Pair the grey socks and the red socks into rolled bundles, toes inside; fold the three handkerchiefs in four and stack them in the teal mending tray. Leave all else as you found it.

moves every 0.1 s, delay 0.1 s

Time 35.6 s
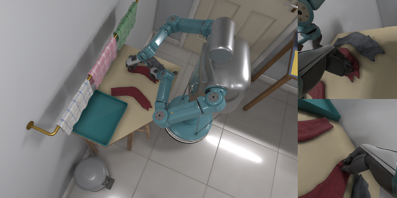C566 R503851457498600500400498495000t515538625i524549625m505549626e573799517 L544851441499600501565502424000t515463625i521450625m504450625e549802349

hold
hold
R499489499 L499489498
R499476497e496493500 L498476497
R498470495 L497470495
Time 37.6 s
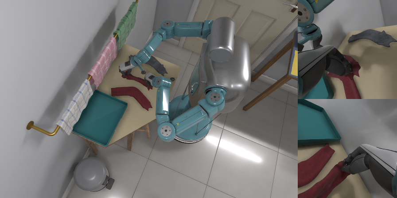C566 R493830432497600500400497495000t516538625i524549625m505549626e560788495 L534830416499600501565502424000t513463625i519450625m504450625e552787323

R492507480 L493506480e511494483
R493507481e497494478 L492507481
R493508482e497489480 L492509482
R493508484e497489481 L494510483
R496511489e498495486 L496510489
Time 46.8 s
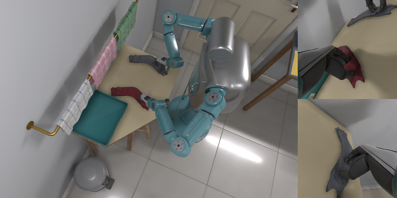C566 R553850463496600505435493576037t515521624i521573626m504573625e559771503 L528850392498600503565504424030t515473624i521427625m504429625e569788305

R502501497t500480499
R502501497t501485499
R502500497t501491499
R502500497t501497500i500499500
R502500497500500499500t500509501i500496500m500498500
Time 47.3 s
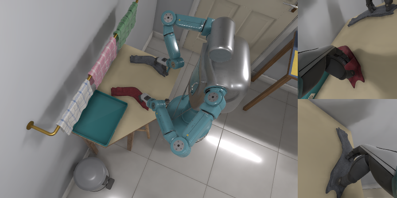C566 R554850462496600504435494576071t515499623i521585626m504585625e559772502 L528850392498600503565504424030t515473624i521427625m504429625e569788305

R502501497t500517501i500492500m500496500
R502501498t501520500i500490499m500494499
R502500498m500494499
Rt500508500i500495500m500494500
Ri500497500m500494500
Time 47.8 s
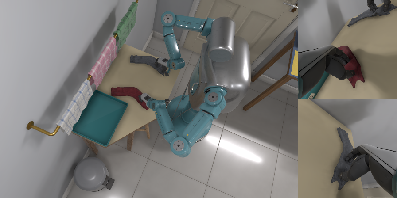C566 R555850460497600504435495576043t516519624i521574625m504579624e558773501 L528850392498600503565504424030t515473624i521427625m504429625e569788305

hold
Ri500498500m500496500
hold
Rt500499500
R501497499t500504499i500496499m500497500
R502490498t500510499i500493499m500495500
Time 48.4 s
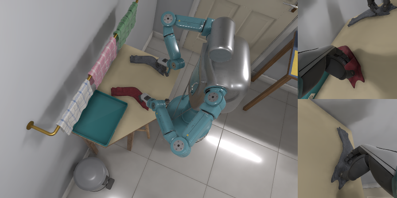C566 R555850460497600504435495576037t516520624i521571625m504572625e558773501 L528850392498600503565504424030t515473624i521427625m504429625e569788305

R503489496500500501500t501515497i500490498m500494499
R505493494501500502500t501513497i500491498m500494499
R507498492502500502500t500510498i500493499m500494499
R507500491503500502500t499496502i500502502m500498501e496501480
R506502493t499495503m500499502e497498481
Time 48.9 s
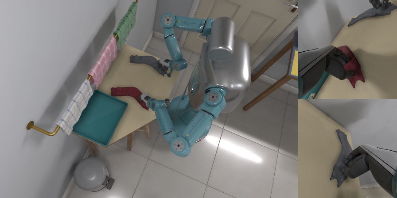C566 R558847457494600506436492576011t516536621i521559623m504564624e558772498 L528850392498600503565504424030t515473624i521427625m504429625e569788305

R504504496501500501500t499497502i500503501m500501501e498497485
R503506498t500498501i500501500m500499500e499499490
R501505498t500503500i500498500
Rt500499500i500500501
hold
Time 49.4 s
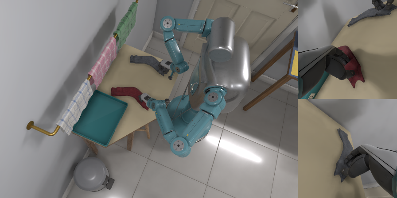C566 R559849455493599508436490576017t515531624i521563625m504563625e556771491 L528850392498600503565504424030t515473624i521427625m504429625e569788305

L500500500
R501500498
R504500496
R504501495
R503503497
R501505499
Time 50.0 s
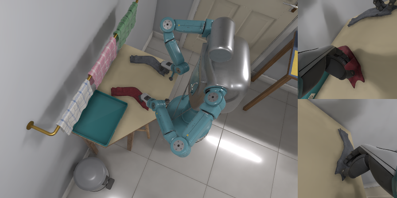C566 R560849454493599508436490576018t515530624i521563626m504563625e556772490 L528850392498600503565504424030t515473624i521427625m504429625e569788305

R501505499
R501504499
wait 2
Rt500500501
Rt500502501i500496500m500497501
R499500501t500503501i500494500m500496501
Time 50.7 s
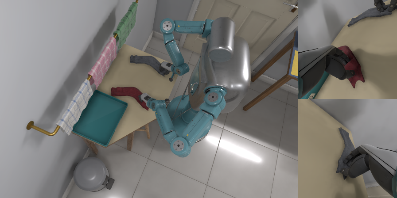C566 R561851454493599508436490576017t515531624i521563626m504563625e556774489 L528850392498600503565504424030t515473624i521427625m504429625e569788305

R498501502t500505500i500494500m500495500
R498501502t500506500i500493500m500494500
R498501502t500506499i500493499m500494499
R498501502t500506500i500493500m500494500
R498501502t500505500i500493499m500494500
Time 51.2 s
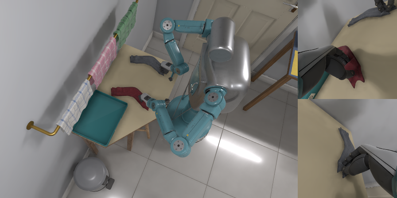C566 R560851454493599508436490576003t515537625i521554626m504556625e556773489 L528850392498600503565504424030t515473624i521427625m504429625e569788305

R498500502t500505500i500494499m500495500
Rt500508499i500494498m500494499
R499501501t500506499i500496499m500498499
Rt501512496i499492497m500497498
Rt501518493i498488495m501495497
Rt502520492i498487495m501494497
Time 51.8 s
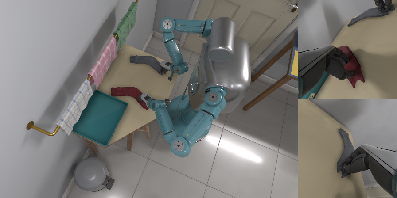C566 R559851455493599508436490576000t515539626i522551626m504551626e556773490 L528850392498600503565504424030t515473624i521427625m504429625e569788305

hold
Ri498487495
Rm500494497
R500499500499500498500
R499497501496500496500
R499494502493500494500t502520493
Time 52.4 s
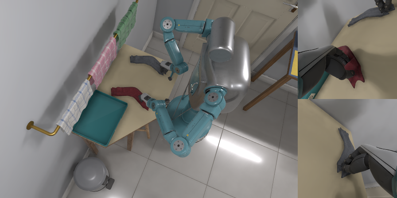C566 R559850455494600507436491576000t515539625i522549625m504550625e556772491 L528850392498600503565504424030t515473624i521427625m504429625e569788305

R498493502491500492500
R497493503490500491500
R497493504489500491500
R497493504489500491500
R496494504489500490500
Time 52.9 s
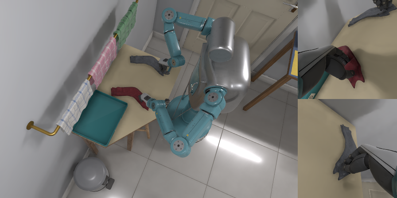C566 R559847456508599491436512576000t515540625i523550625m504550625e559767505 L528850392498600503565504424030t515473624i521427625m504429625e569788305

R495495504489500490500
R495495505490500491500
R496496505491500492500
R496498505492500493500
R497499503494500495500
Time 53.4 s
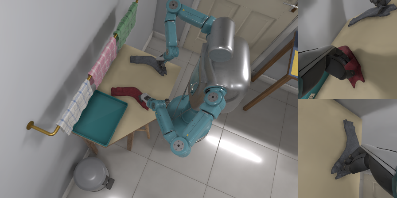C566 R557844457524593472440536571000t515540625i523549625m504550625e566765520 L528850392498600503565504424030t515473624i521427625m504429625e569788305

hold
R500500500
hold
hold
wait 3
R499500502498500498500
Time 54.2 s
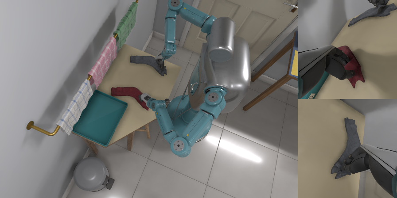C566 R557844458527591468441542569000t515540625i523550625m504550625e569765524 L528850392498600503565504424030t515473624i521427625m504429625e569788305

R497500504496500496500
R495500506493500494500
R494501507492500493500
R494502507492500493500
R493503507492500493500
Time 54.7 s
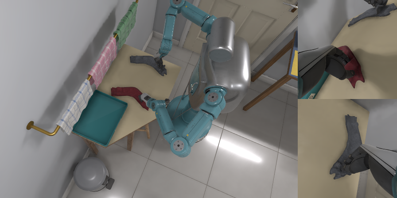C566 R555844460535584459446554564000t515540625i523550625m504550625e573766529 L528850392498600503565504424030t515473624i521427625m504429625e569788305

R493504507491500492500
R494506507491500492500
R495507506491500493500
R495507505492501493500
R496507504493501494500
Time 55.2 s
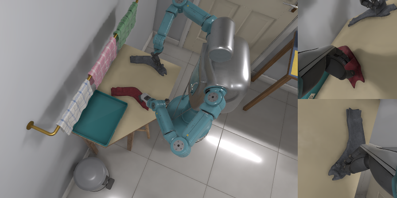C566 R553846463546571446454571554000t515540625i523550625m504550625e578770535 L528850392498600503565504424030t515473624i521427625m504429625e569788305

R497507504494500495500
hold
hold
hold
R500499500502500501500t502516494i497490496m501497498
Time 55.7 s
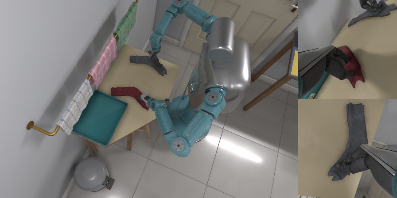C566 R552848464549564441458577549000t515540625i523550625m504550625e580773536 L528850392498600503565504424030t515473624i521427625m504429625e569788305

R501499499503500502500t501504498i499502500m500505500
R501499499504500503500t501490499i500514500m500512500
R501498499504500504500t501485499i500518500m500516500
R501498499507500506500t502483499i499519498m500514500
R500500499511500509500t500490500i499511499m500509500
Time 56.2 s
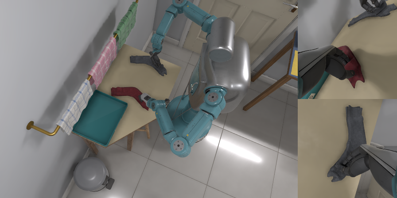C566 R552848464546570446454571554017t515530624i521562626m504563625e579771536 L528850392498600503565504424030t515473624i521427625m504429625e569788305

R500501500513500511500t500497500i500504500m500507500e489489489
R500500500513500511500m500506501
R501500500512500511500
R500501500512500511500
R499500500511500510500
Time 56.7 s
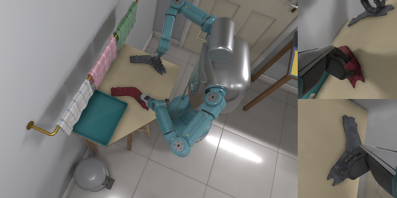C566 R552848465531588464443548567030t515525624i521569625m504570625e573767530 L528850392498600503565504424030t515473624i521427625m504429625e569788305

R498500502510500508500t500503500i500499500m500501500
R498500503509500508500t501507499i500496499m500498499
R498500503509500508500t501508499i500495499m500497499
R498500502509500508500t500505499
R497500502509500508500t500501500i500499500
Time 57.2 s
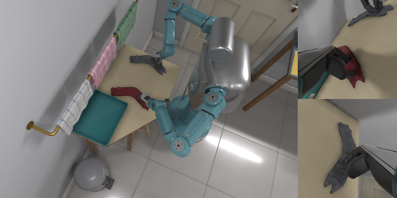C566 R550848467516597480438525574021t516531623i521565624m504569624e568766523 L528850392498600503565504424030t515473624i521427625m504429625e569788305

R498501502509500507500
R498501502508500507500t500498501i500501501m500499501
R499500501505499505500t500497501
hold
Rt500499500m500499500
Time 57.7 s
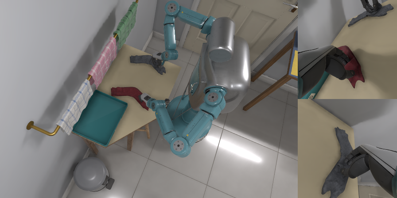C566 R549849468505600493435509576022t516530624i521565625m504568625e564766517 L528850392498600503565504424030t515473624i521427625m504429625e569788305

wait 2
R500497500t500498500i500502500m500502500
R501493500501501500500t499489501i500510501m500510501
R502491498t499480501i500519501m500517501
R503491497502500501500t500479500i500520500m500517500
R504492496502499502500m500513499
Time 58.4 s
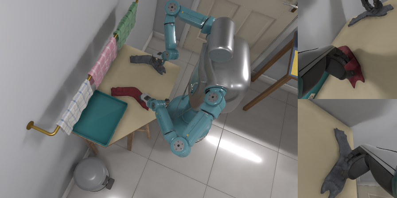C566 R549846468505600494436508576040t515520625i521575626m504576626e564765516 L528850392498600503565504424030t515473624i521427625m504429625e569788305

R505493494503500503500
R506495493504500504500
R507497492504500504500
R508499491505500504500e491499477
R508501491505500504500e491498473
